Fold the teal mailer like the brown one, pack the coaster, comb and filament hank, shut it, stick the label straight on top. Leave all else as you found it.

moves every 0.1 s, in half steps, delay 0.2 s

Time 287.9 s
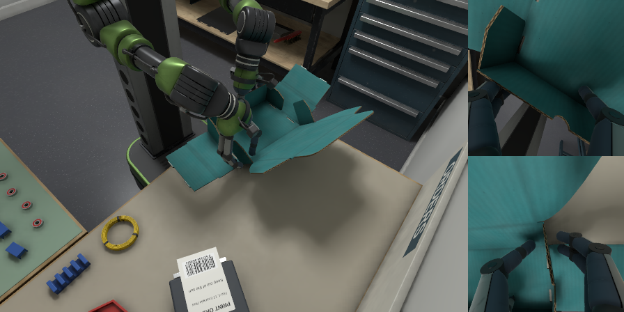C551 R510647365524595481423506437033t500475645i512524646m488526646e423593427 L514649417512597521456524413107t500562646i512437647m488437647e496594504

Rt500516497i500485495m500484495
Rt500517495i500485494m500485494
Rt500515495i500486493m500485493
Rt500516494i500486493m500486493
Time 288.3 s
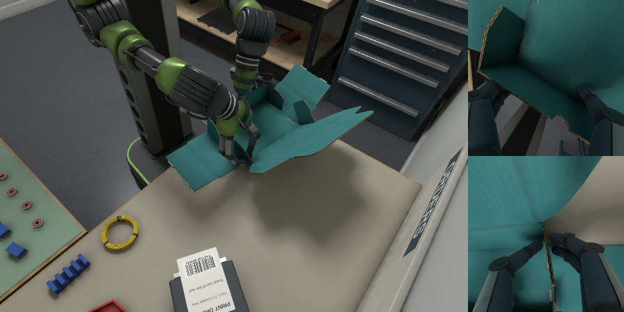C551 R510647365524595481423506437006t500489643i512511643m488512643e423593427 L514649417512597521456524413107t500562646i512437647m488437647e496594504

Rt500517492i500486492
hold
hold
Rm500486493
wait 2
R496500508490500492500
R490500514477500484500
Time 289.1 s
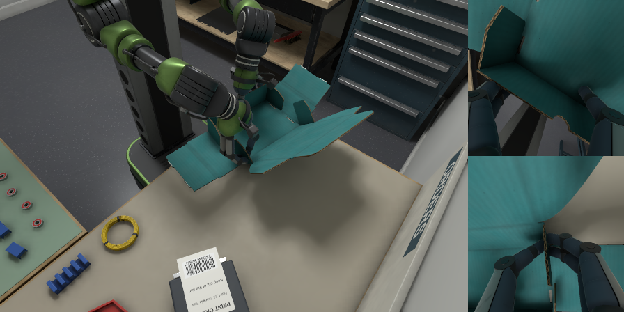C551 R510647365524595481423506437000t500494643i512508642m488509642e423593427 L514649417511597521456524413107t500562646i512437647m488437647e496594504

R486500519467498476500
R483502521464498474500
R483502521462500472500
R484504520464500471500
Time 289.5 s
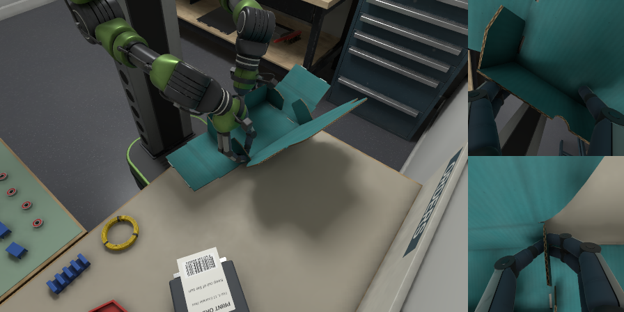C551 R509646367534589468424506435000t500494643i512508642m488509642e416594434 L514649417512597521456524413107t500562646i512437647m488437647e496594504

R484506520464500471500
R484508520464500471500
R485512522464500471500
R487516520464500471500
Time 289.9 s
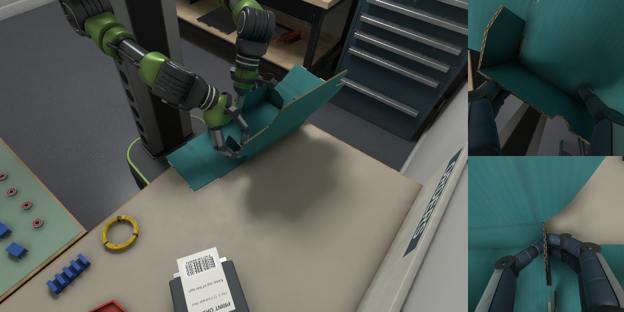C551 R507647369547574452425505434000t500494643i512508642m488509642e407594444 L514649417511597521456524413107t500562646i512437647m488437647e496594504

R492522517464500471500
R494528513466500474500
R496528508475500483500
R498524504
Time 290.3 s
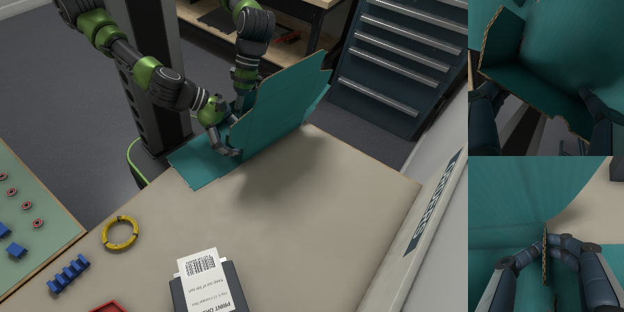C551 R506648371557554439425504434000t500494643i512509642m488508642e400593449 L514649417512597521456524413107t500562646i512437647m488437647e496594504

hold
R502518499500500500500
hold
hold
hold
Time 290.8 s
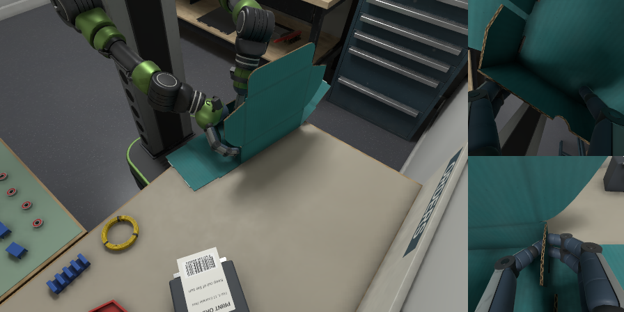C551 R506648372559548435425503434000t500494643i512509641m488508641e399593450 L514649418512597521457524413108t500563646i512438647m488437647e496594504

L493492507507488500500
L488472508507478500500
L488440508506476498500
L494412502i500499500
L501396504
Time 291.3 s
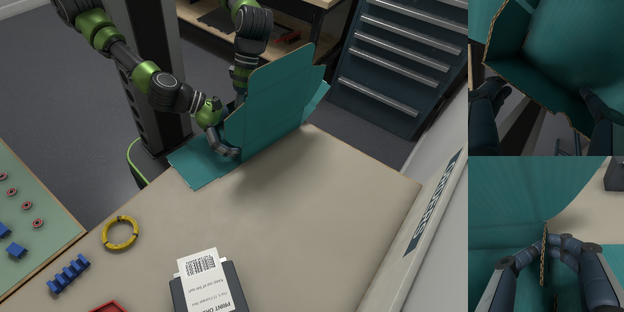C551 R506648371559548435425503434000t500494643i512509641m488508641e399593450 L513648419510597524463526411109t500564646i512438647m488437647e495594505

L502418503
hold
hold
hold
